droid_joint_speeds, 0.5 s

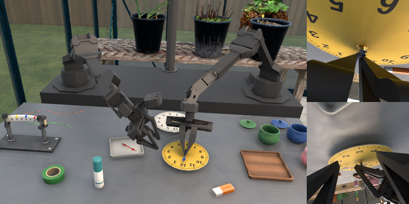R joints 32 56 44 40 59 -71, 561 -30 876, 4 68 -74, -100 5 -1, 51. L joints 46 48 66 -48 37 69, 578 62 857, 72 -10 -69, 15 99 1, 3. Camera 1266 -6 1387, -89 -5 -46, -7 100 3

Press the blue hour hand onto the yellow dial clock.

[0.00, 0.00, 0.00, 0.00, 0.00, 0.00, 0.24, 0.00, 0.00, 0.00, 0.04, 0.01, -0.03, 0.98]
